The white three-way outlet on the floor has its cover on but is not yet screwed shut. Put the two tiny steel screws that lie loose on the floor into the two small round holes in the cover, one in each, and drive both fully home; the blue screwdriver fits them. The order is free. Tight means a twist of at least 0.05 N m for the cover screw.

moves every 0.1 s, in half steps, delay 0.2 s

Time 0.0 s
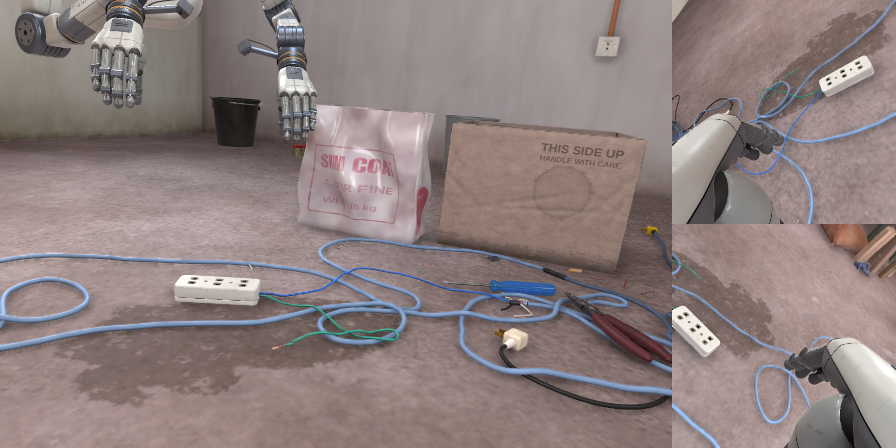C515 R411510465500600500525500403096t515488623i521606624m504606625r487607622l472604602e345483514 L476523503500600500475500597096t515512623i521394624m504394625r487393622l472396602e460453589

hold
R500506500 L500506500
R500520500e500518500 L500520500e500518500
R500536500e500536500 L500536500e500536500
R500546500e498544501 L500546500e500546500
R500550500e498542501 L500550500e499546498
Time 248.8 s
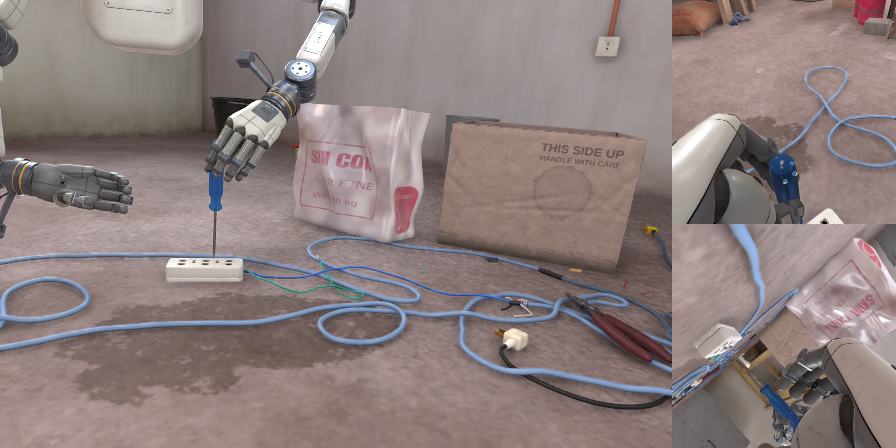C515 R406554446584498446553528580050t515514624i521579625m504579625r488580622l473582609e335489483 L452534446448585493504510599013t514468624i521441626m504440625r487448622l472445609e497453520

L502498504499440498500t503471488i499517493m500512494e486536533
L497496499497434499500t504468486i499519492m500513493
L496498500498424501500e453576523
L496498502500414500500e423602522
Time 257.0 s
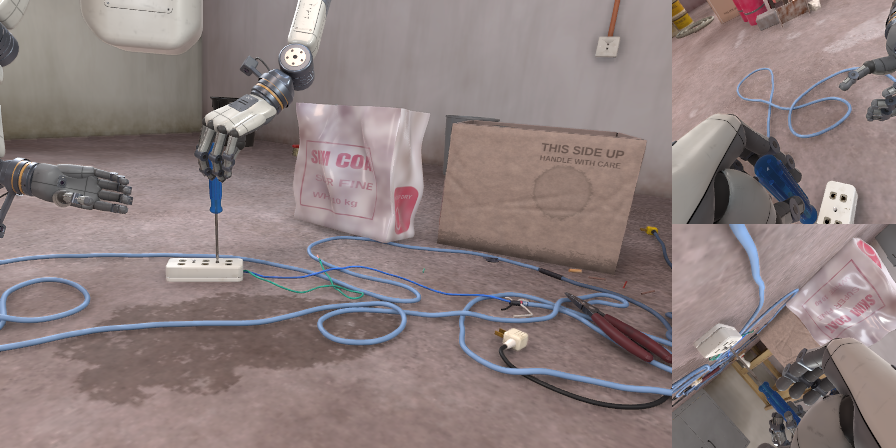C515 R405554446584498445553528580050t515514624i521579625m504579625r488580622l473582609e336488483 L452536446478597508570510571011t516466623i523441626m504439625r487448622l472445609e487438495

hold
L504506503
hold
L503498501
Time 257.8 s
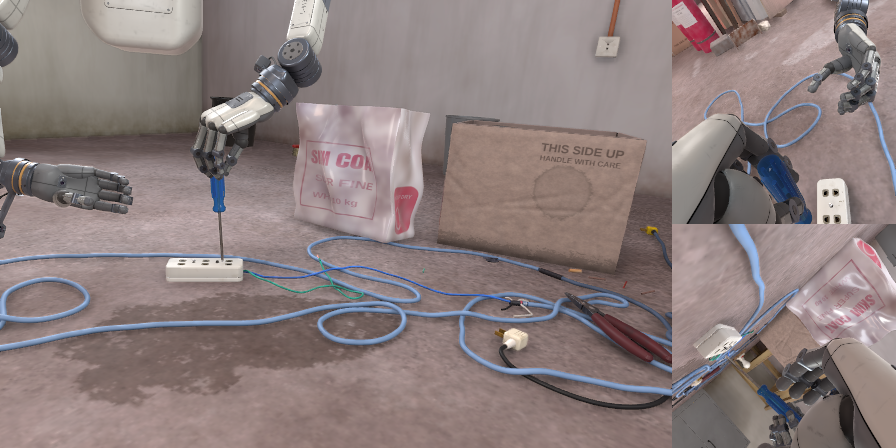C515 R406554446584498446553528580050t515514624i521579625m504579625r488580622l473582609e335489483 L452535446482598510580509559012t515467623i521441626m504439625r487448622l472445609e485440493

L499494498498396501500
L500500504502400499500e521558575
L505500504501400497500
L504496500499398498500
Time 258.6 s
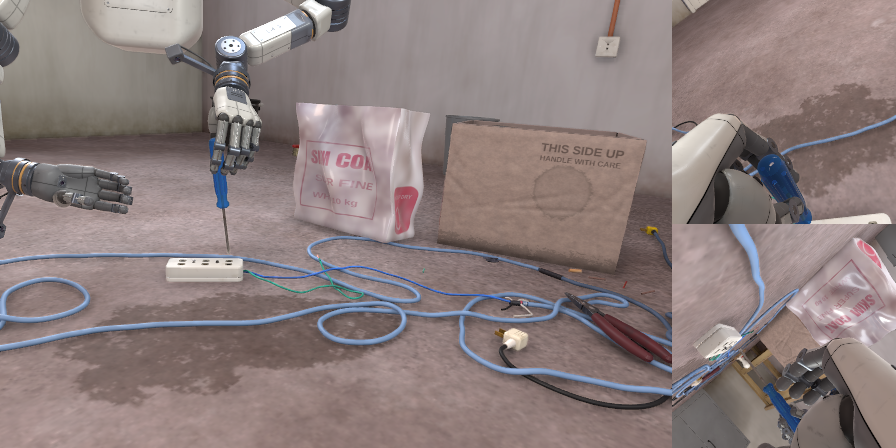C515 R406554446584498445553528580050t515514624i521579625m504579625r488580622l473582609e336488483 L453533446487597481446509583011t515467623i521441626m504439625r487448622l472445609e494458516

L497500499502390499500
L496502497501390497500e405548440
L498502496501390497500
L496502497502390499500e408512441
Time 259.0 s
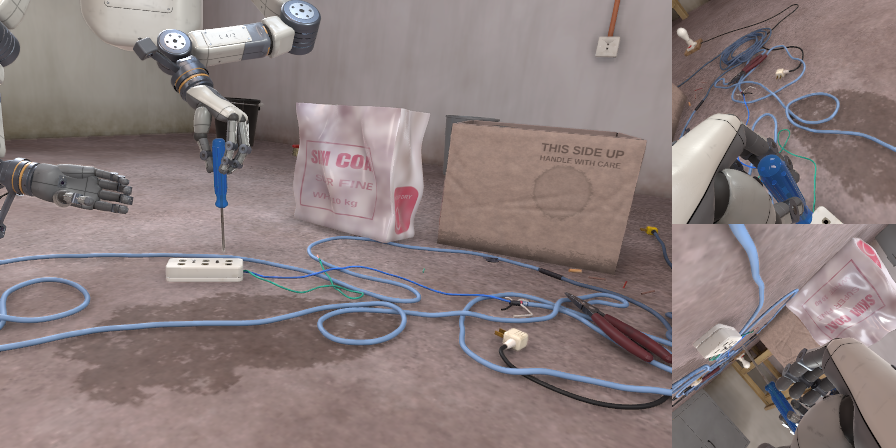C515 R406554446584498446553528580050t515514624i521579625m504579625r488580622l473582609e336488483 L453534446504597477402508517012t515467623i521441626m505439625r487448622l472445609e478471505

L496504502502396499500e424478432
L497498499499410498500e441464439
L499496498499450498500
hold
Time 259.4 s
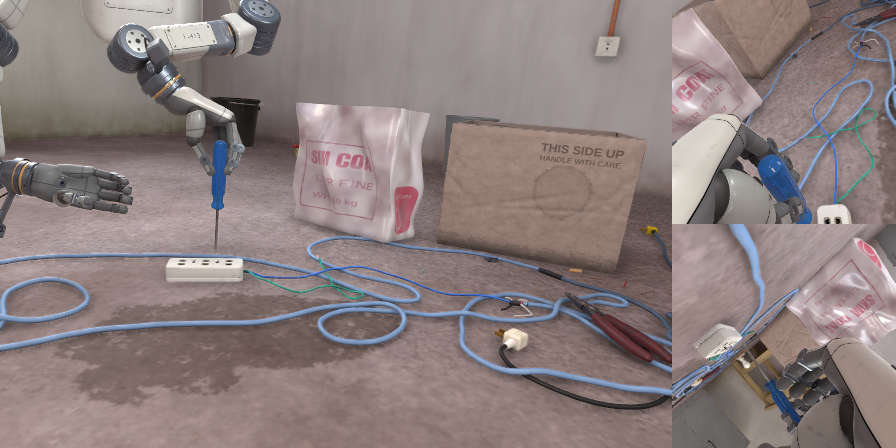C515 R405554446584498445553528580050t515514624i521579625m504579625r488580622l473582609e336489483 L453535446520597488419509441012t515467623i521441626m505439625r487448622l472445609e459474492

hold
hold
L502500499500500500500
L501500497498500501500
L501502497496502497500t504472488
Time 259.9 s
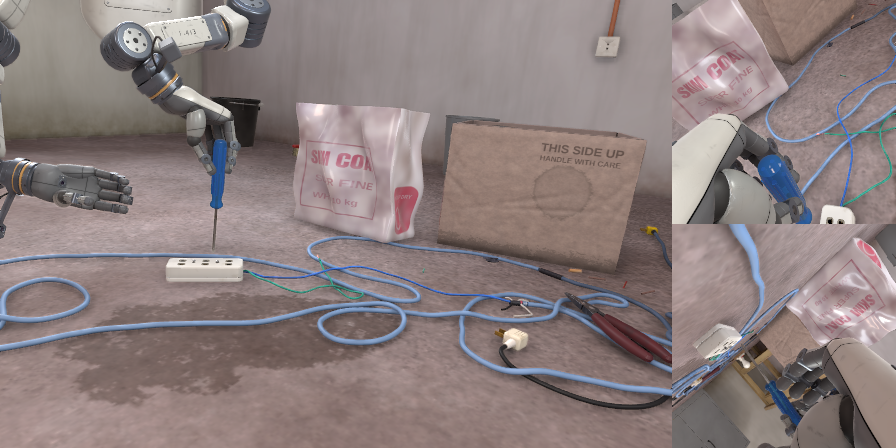C515 R406554446584498446553528580050t515514624i521579625m504579625r488580622l473582609e336488483 L453534446521597491428509431012t515467623i521441626m505439625r487448622l472445609e455471488

hold
hold
hold
L498500501495514498500
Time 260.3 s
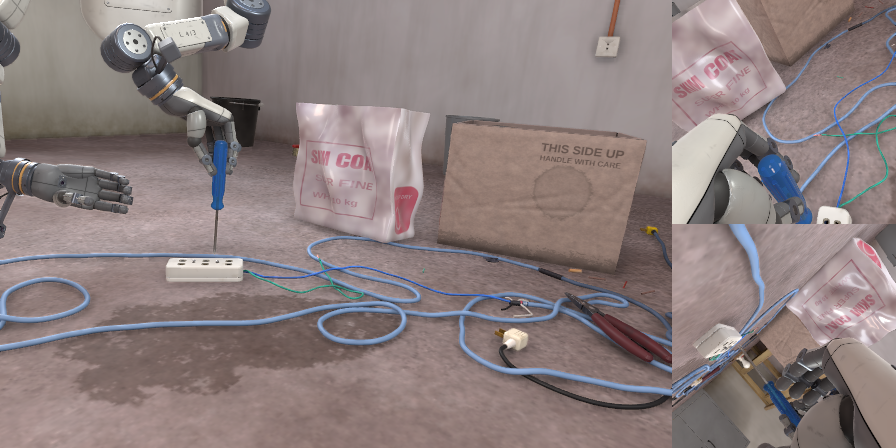C515 R406554446584498446553528580050t515514624i521579625m504579625r488580622l473582609e336488483 L453535446522597490428509431012t515467623i521441626m505439624r487448622l472445609e455471488

L496502502490528494500
L497502504489534492500
L497502504489532492500
L499502503493520495500
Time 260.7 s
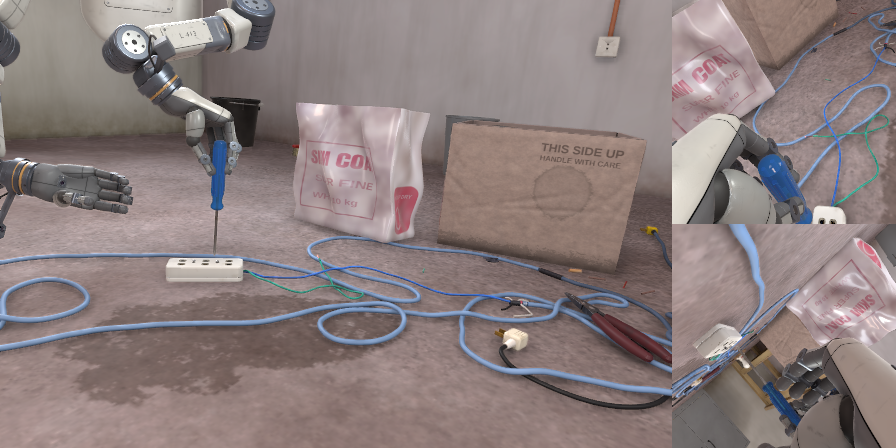C515 R406554446584498446553528580050t515514624i521579625m504579625r488580622l473582609e336488483 L453535446523596483421508439012t515467623i521441626m505439624r487448622l472445609e458472490

L500500500497506499500
hold
hold
L502502499
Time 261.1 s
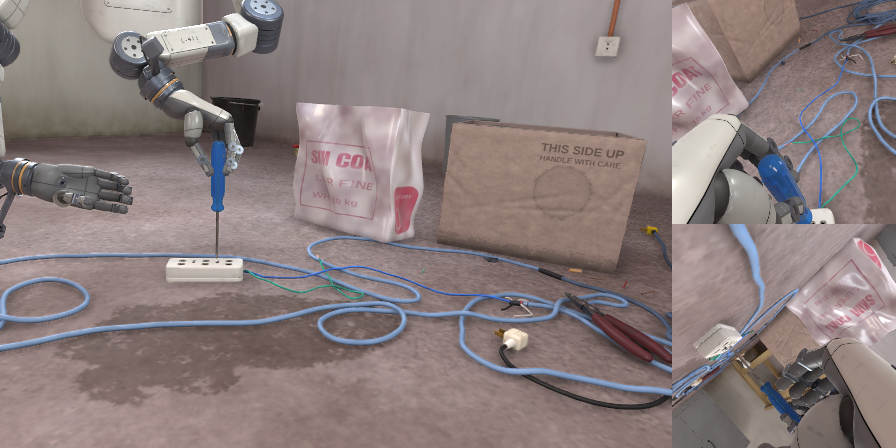C515 R406554446584498446553528580050t515514624i521579625m504579625r488580622l473582609e336488483 L453535446523594475413508451012t515467623i521441626m505439624r487448622l472445609e461473492

hold
L500506500
L500508500500508500500
L503506501500544500500
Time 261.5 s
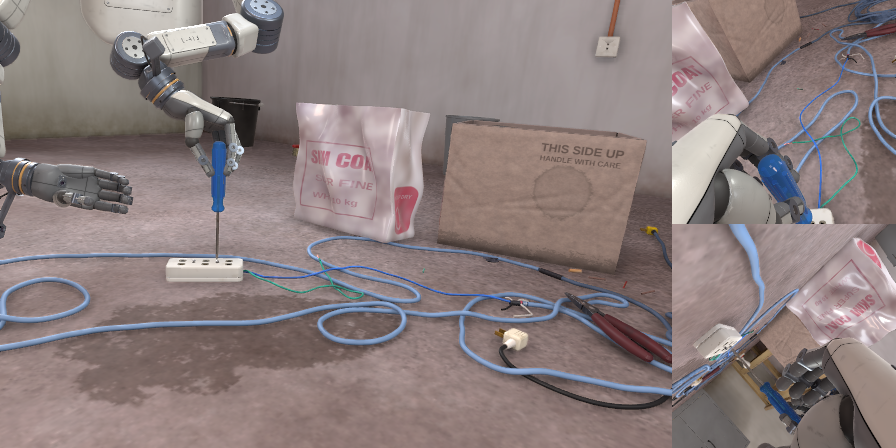C515 R406554446584498446553528580050t515514624i521579625m504579625r488580622l473582609e336488483 L453535446523594475413508451012t515467623i521441626m505439624r487448622l472445609e461473492

L504504500500582500500
L504504503500600500500e587468539
L502504504501606502500
L500504504503606501500e586448549
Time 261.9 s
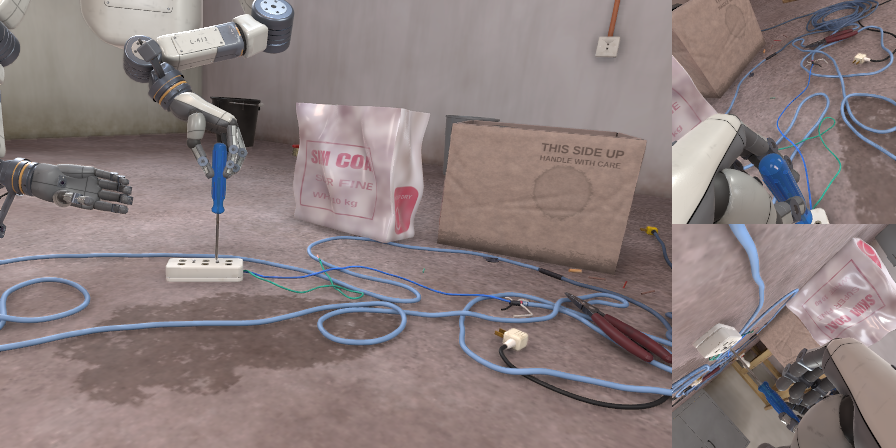C515 R406554446584498446553528580050t515514624i521579625m504579625r488580622l473582609e336488483 L453536445515594469403508479012t517467623i521441626m505439624r487448622l472445609e469471496

L502504504503606501500
L501504502501604502500e568440554
L501504502500604500500
L501504502500606500500e543444540
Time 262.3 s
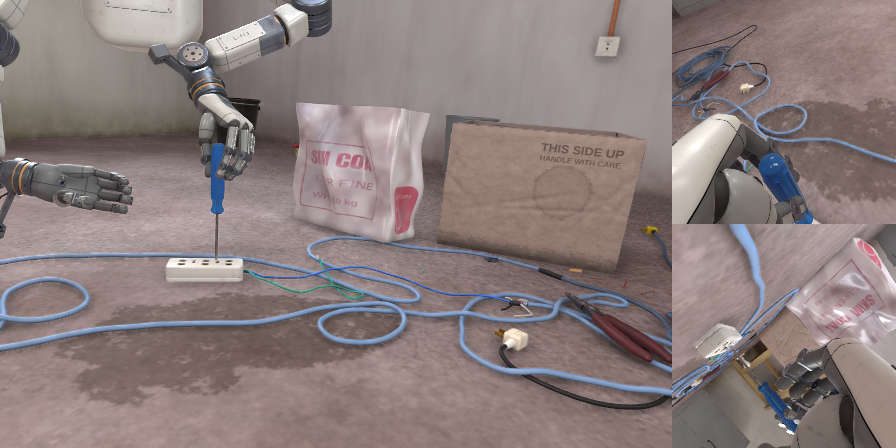C515 R406554446584498445553528580050t515514624i521579625m504579625r488580622l473582609e336488483 L453536445489594468416508554012t517467623i521441626m505439624r487448622l472445609e487461506

L501504502501602502500
L501504502501600502500
L500504500500600500500
L503504501500602500500
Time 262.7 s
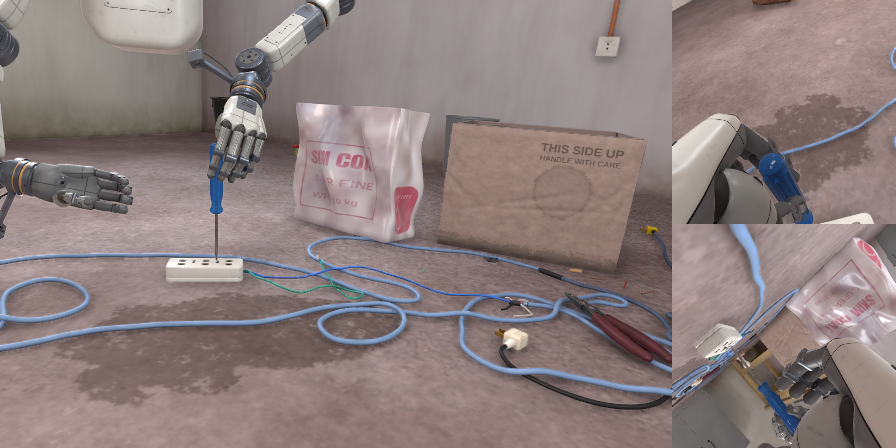C515 R406554446584498445553528580050t515514624i521579625m504579625r488580622l473582609e336489483 L452536445470594485476508597012t517467623i521441626m505439624r487448622l472445609e496449514

L501504502500602500500e473522460
L500504500500598500500
L500504500500590500500
L498502501500576500500
